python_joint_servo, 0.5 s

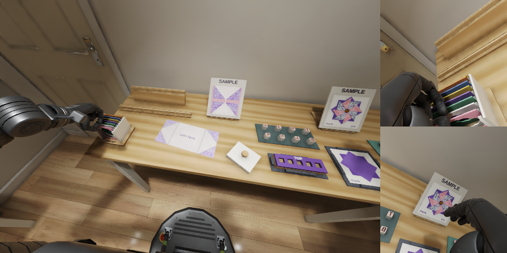R joints 119 89 -79 100 -101 89 -155, 421 -531 267, 0 0 -100, 95 -30 0, 96, tips 15 -12 123, 21 106 124, 4 106 125, -13 107 122, -28 104 102. L joints 95 100 -87 130 61 -57 46, 410 412 114, 13 2 -99, -99 -11 -13, 0, tips 17 -35 105, 20 -53 108, 7 -45 63, -10 -43 56, -22 -42 51. Torso joints 211. Base. Camera 133 10 492, 63 9 -77, 13 -99 -2
right.servo_j([2.082, 1.560, -1.380, 1.746, -1.757, 1.559, -2.707])
right.gripper.move(0.096)
right.move_thumb(0.015, -0.012, 0.123)
right.move_index(0.021, 0.106, 0.124)
right.move_middle(0.004, 0.106, 0.125)
right.move_ring(-0.013, 0.107, 0.122)
right.move_little(-0.028, 0.104, 0.102)
left.servo_j([1.666, 1.738, -1.515, 2.275, 1.058, -0.994, 0.803])
left.gripper.move(0.000)
left.move_thumb(0.017, -0.035, 0.105)
left.move_index(0.020, -0.053, 0.108)
left.move_middle(0.007, -0.045, 0.063)
left.move_ring(-0.010, -0.043, 0.056)
left.move_little(-0.022, -0.042, 0.051)
torso.move(0.211)
base.move(0.000, 0.000, 0.000)

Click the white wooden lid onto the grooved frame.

left.servo_j([1.722, 1.638, -1.377, 2.353, 1.132, -1.213, 0.898])
left.gripper.move(0.012)
left.move_thumb(0.017, -0.028, 0.106)
left.move_index(0.018, -0.065, 0.107)
left.move_middle(0.007, -0.044, 0.074)
left.move_ring(-0.010, -0.042, 0.063)
left.move_little(-0.022, -0.040, 0.056)
